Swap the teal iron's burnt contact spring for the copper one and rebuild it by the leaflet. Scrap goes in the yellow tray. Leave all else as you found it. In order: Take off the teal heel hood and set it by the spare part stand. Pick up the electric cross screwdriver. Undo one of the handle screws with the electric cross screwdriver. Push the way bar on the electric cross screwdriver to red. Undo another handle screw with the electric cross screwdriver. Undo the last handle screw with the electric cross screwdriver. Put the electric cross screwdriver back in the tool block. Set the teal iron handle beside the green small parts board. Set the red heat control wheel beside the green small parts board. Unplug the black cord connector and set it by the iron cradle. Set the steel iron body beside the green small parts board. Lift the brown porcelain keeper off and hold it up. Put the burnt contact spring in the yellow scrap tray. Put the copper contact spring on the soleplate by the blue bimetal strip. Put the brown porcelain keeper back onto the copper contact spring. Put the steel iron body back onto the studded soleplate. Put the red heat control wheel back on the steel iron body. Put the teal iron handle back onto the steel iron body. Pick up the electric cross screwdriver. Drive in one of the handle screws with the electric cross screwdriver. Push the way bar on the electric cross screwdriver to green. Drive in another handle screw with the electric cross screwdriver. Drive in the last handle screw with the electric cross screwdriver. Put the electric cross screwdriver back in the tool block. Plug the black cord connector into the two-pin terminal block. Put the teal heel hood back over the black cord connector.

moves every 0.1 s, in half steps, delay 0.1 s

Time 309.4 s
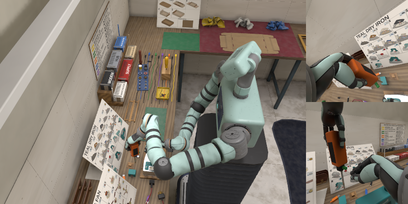C548 R486821449427556460440475576000t512534604i520541605m505542605e563804515 L470800442499600503591499542036t512486605i520437605m505437605e510742380

R484492499
R488496499
R490496498
R492496497
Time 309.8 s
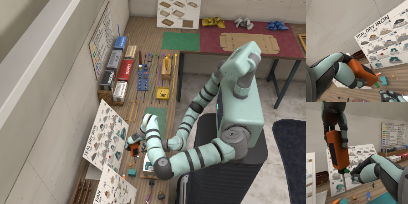C548 R481820448427556460440475576000t512534604i520541605m505542605e560802514 L470800442500600503591499542036t512486605i520437605m505437605e510742380

R494498497
R495496498
R495496498
R494496497e484490499
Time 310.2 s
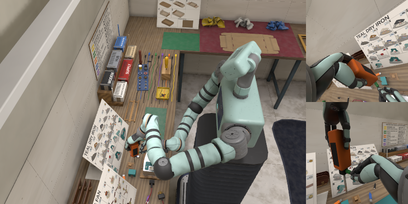C548 R480820447427556460440475576000t512534604i520540605m505542605e559802513 L470800442499600502591500542037t512486605i520437605m505437605e510742380

R492496497e479488499
R492496497
hold
R509496504
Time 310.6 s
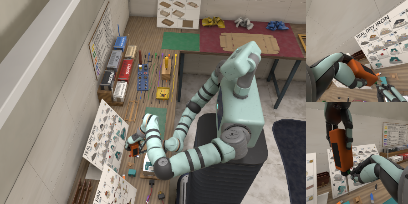C548 R478820446427555460440475576000t512534604i520540605m505542605e557800512 L470800442499600502591500542037t512486605i520437605m505437605e510742380

R521496510
R527498513
R530498514
R529496512
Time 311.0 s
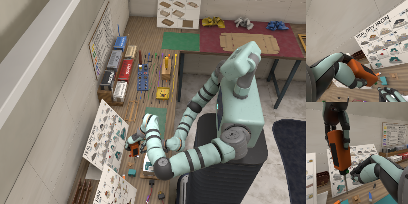C548 R481820448427556460439475576000t512534604i520541605m505542605e559802514 L470800442499600503591499542037t512486605i520437605m505437605e510742380

R526498511
R515498508
hold
hold
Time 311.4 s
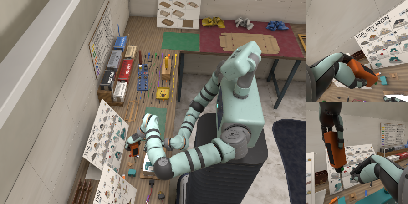C548 R486820450427556460439475576000t512534604i520541605m505542605e563804517 L470800442499600503591499542037t512486605i520437605m505437605e510742380

Lt502474493
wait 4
R507492526508494494500e493496535
R512486554514488488500t501497500i501505501m501505500e492496567
R515480573519484484500t500484501i502517502m501519501e498492582
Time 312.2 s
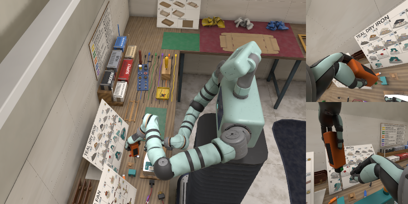C548 R487819454430560460436474573000t512534604i520541605m505542605e562803524 L470800442499600503591499542037t512486605i520437605m505437605e510742380

R515480582521482480500t500474500i500528500m501527500e500486590 L504494503500502500500
R516478587523480479500t500477500i499525500m499523500e498478591 L506492499500510500500
R517478586524480481500i498516498e500474590 L511492494500520500500
R516480584524482481500e499466586 L512488489500528500500
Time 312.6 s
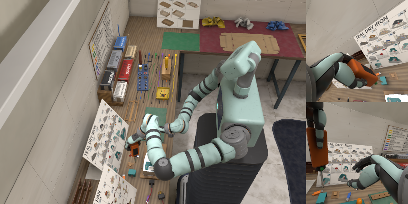C548 R490816469444573461425474560040t512513605i521565606m506566606e562801539 L470799442500600503592499539037t512486605i520437605m505437605e510742378

R515480582525482478500m500502500e499458584 L513488486498532501500
R516478584525480478500i500501500e498450582 L515488485498534501500
R516478584525482478500e499444581 L515488485500536500500
R516480584523482479500e499438577 L514486488500536500500
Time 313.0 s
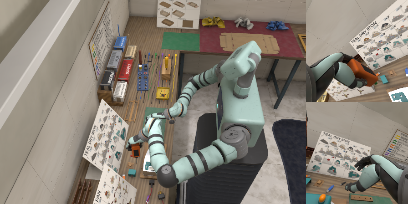C548 R494813488461587469413477543051t513507605i520572605m505571606e562792559 L473798440500600502599500516037t512486605i520437605m505437605e513743370

R515480585523482479500e503430575 L514488488500534500500
R515480585525480478500e507424571 L514488488499534498500
R516480584524480476500e511418564 L515486485499534498500
R516480584525482478500e514418558 L519488485500534500500
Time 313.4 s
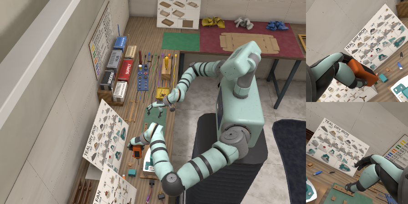C548 R498809509482597483404486524052t513507605i520572605m505572606e565772579 L476796437501600501599499485037t512486605i520437605m505437605e519741360

R516480579523482479500 L522490486500534500500
R515482569519484481500 L530492484499534498500
R511486553515488485500 L545494486499532498500t503474493
R506490529510494493500 L567502490500520500500
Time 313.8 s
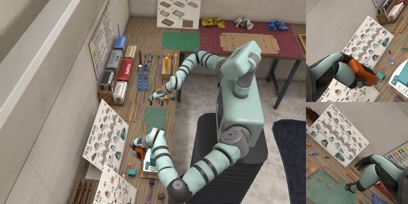C548 R501806526497600498401498510052t513507605i520572605m505572606e569758587 L482795433501600500592499460037t512486605i520437605m505437605e525739352

R503494510 L587512498500508500500
L584520519
L568528539
L541538540
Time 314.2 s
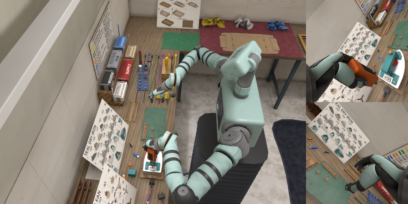C548 R502805529500600500400499508052t513507605i520572605m505572606e569757588 L499799436501600500589499454037t514486605i520437605m505437605e526745352

L518540527
L506524512
L504504503
hold
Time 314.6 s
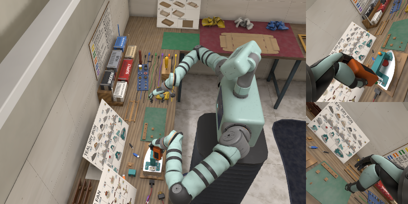C548 R502805529500600500400500509052t513507605i520572605m505572606e569757588 L502806441502600500589499454037t514486605i520437605m505437605e524751356

hold
hold
hold
hold
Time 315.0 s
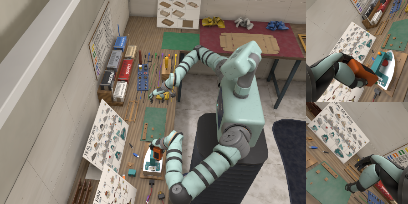C548 R502805529500600500400500509052t513507605i520572605m505572606e569757588 L502806441501600500589499454037t514486605i520437605m505437605e524751356

hold
R503498496 L501494497t500474493
hold
L503496496
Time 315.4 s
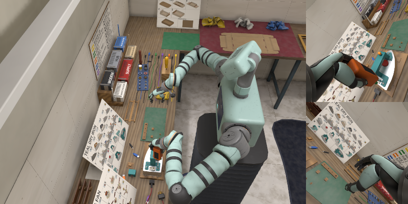C548 R502805529500600500400500509052t513507605i520572605m505572606e569757588 L502806441502600500589499454037t514486605i520437605m505437605e524750356

hold
hold
hold
Re504518495
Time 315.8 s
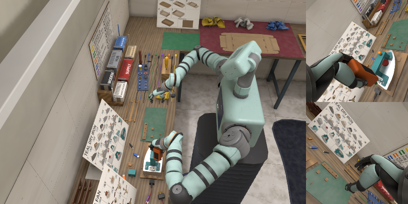C548 R502805528500600500400500509052t513507605i520572605m505572606e568757588 L502806440502600500589499454037t513486605i520437605m505437605e524750355

Re516552487
Re524578476
Re525588467
Re524590456
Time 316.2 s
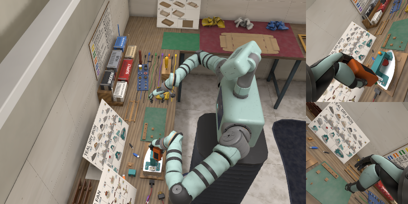C548 R502805528500600500400500508052t513507605i520572605m505572606e573772583 L502806440502600500589499454037t513486605i520437605m505437605e524750355

Re523592445
Re521590433
Re517572437
hold
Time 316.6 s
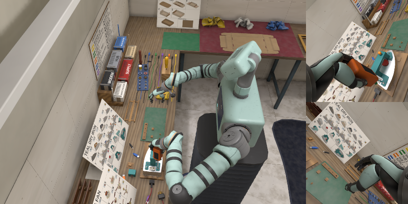C548 R502805528500600500400500508052t513507605i520572605m505572606e577787573 L502806440502600500589499454037t513486605i520437605m505437605e524750355

hold
hold
R502498499500500500500
hold
hold
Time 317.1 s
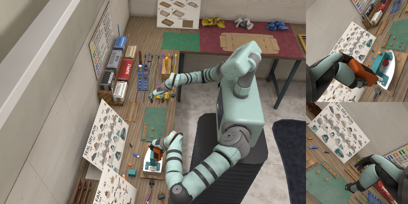C548 R502805528500600500400500509052t513507605i520572605m505572606e578791569 L502806440502600500589499454037t513486605i520437605m505437605e524750355

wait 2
L504500498
L505506497498502501500
L504506498
L504504498
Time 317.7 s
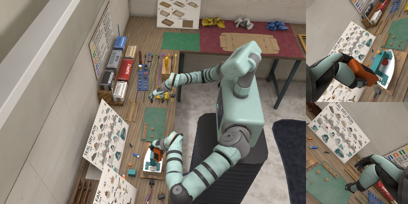C548 R502805528500600500400500509052t513507605i520572605m505572606e578791569 L502808440501600499588498453037t513486605i520437605m505437605e525751355

L503504501
L503504501
L502506499
L502508499
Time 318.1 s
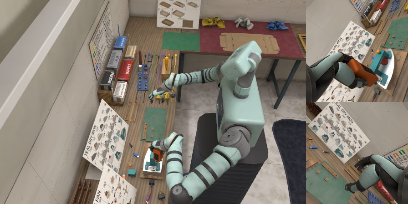C548 R502805528500600500400500508052t513507605i520572605m505572606e578791569 L502809440501600499588499453036t513486605i520437605m505438605e525752355

L504512498
L503514496
L501514497500500500500
hold
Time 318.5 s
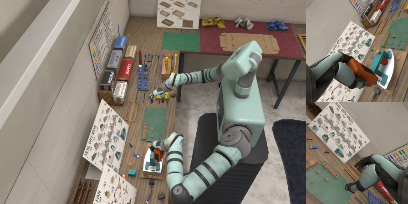C548 R502805528500600500400500508052t513507605i520572605m505572606e578791569 L503809440501600499588499453036t512487605i520438604m505438605e525753355

Lt502473493m500513496
hold
hold
hold
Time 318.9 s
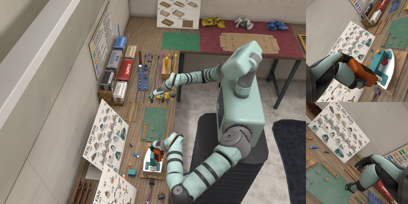C548 R502805528500600500400500508052t513507605i520572605m505572606e578791569 L502809440500600499588499453036t512487604i520438604m506438605e525753355

hold
L503512496
hold
hold
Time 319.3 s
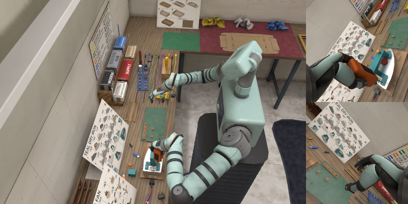C548 R502805528500600500400500508052t513507605i520572605m505572606e578791569 L502810440500600499588499453036t512487604i520438604m506438605e525753355

L501512497
hold
hold
L503512496
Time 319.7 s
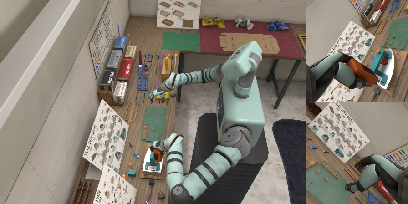C548 R502805528500600500400500509052t513507605i520572605m505572606e578791569 L502810440500600499588499453036t512487604i520438604m506438605e525753355

hold
hold
L501512497
hold
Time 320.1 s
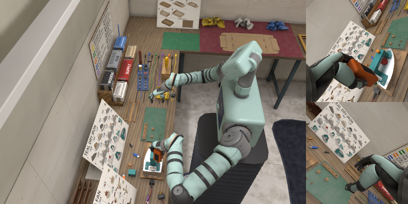C548 R502805528500600500400500509052t513507605i520572605m505572606e578791569 L503810440500600499588499453036t512487604i520438604m506438605e525753355

hold
hold
hold
hold
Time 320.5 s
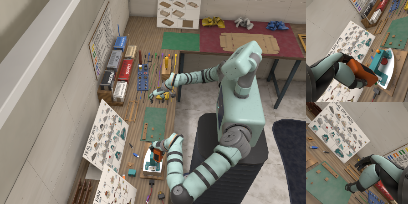C548 R502805528500600500400500509052t513507605i520572605m505572606e578791569 L502810440501600499588499453036t513487604i520438604m506438605e525753355

hold
hold
hold
Lt491473493i500513498m500509498
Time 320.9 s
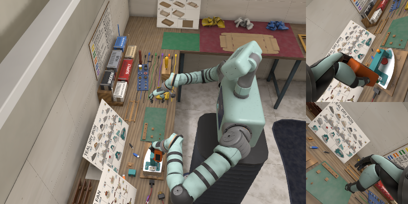C548 R502805528500600500400500508052t513507605i520572605m505572606e578791569 L502811440501600499589499454035t525487604i518437604m505442604e525754355

Lt485473493m500507498
R501498502 Lt482473493
Lt481473492
Lt480473492
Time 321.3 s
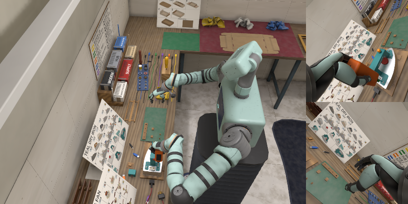C548 R502805528500600500400500508052t513507605i520572605m505572606e578791569 L502810440500600499589499455035t525486604i518437605m504442604e525754355

L503508501
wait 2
L503504501
L503500501
L502496499
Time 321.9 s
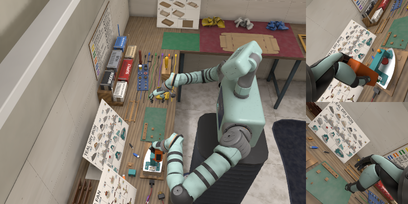C548 R502805528500600500400500509052t513507605i520572605m505572606e578791570 L502810440500600499590499455035t524486604i517436605m504442604e525754356

L502494499500504500500e497490499
L504492500500492500500t481473492i503514497m502508497e494496505
L504492500500478500500e491506514
L504494500500474500500
